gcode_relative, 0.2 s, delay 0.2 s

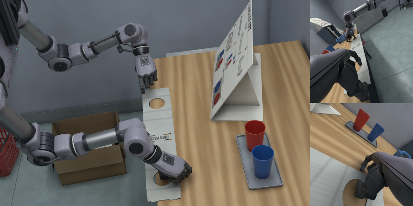R 541 -237 -2, 0 -1 -100, 98 -20 0, 16, tips 15 25 108, 23 67 109, 5 44 64, -12 42 57, -28 40 51. L 468 222 30, -1 -13 -99, -12 98 -13, 33, tips 16 -14 111, 24 -80 112, 5 -43 74, -11 -40 66, -27 -38 59. Base. Camera 537 -1281 1253, -2 75 -66, 99 -8 -12

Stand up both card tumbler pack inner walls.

T1 G91 G1 X-0.2 Y-0.1 Z21.4 A0.0 B0.0 C0.0 S19.1
T1 M100 (middle) 0.0 0.6 3.3
T1 M100 (ring) 0.0 -1.3 1.5
T1 M100 (little) 0.2 -0.9 2.0
T2 G91 G1 X0.0 Y0.0 Z0.0 A0.0 B0.0 C0.0 S32.5
